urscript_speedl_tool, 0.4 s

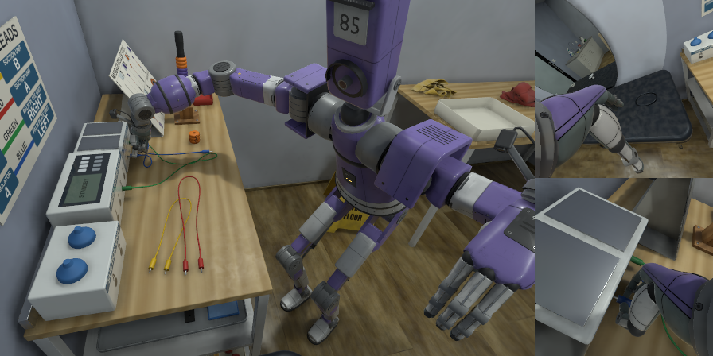R -430 714 913, -11 88 -46, -23 42 88, 1, tips 18 35 105, 19 57 107, 6 45 62, -10 44 56. L 281 352 219, 0 100 0, 78 0 62, 96, tips 15 12 123, 21 -106 124, 4 -106 125, -13 -107 122. Base. Camera 1517, 5 64 76, 100 -8 0

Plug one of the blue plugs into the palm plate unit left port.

speedl(in_tool([0.002, 0.000, 0.000, 0.00, 0.00, 0.00]), a=5) # right
rq_move(255) # right
set_thumb([0.000, 0.000, 0.000]) # right
set_index([0.000, 0.000, 0.000]) # right
set_middle([0.000, 0.000, 0.000]) # right
set_ring([0.000, 0.000, 0.000]) # right
speedl(in_tool([0.000, 0.000, 0.000, 0.00, 0.00, 0.00]), a=5) # left
rq_move(0) # left
set_thumb([0.000, 0.000, 0.000]) # left
set_index([0.000, 0.000, 0.000]) # left
set_middle([0.000, 0.000, 0.000]) # left
set_ring([0.000, 0.000, 0.000]) # left
set_base([0.000, 0.000, 0.000])
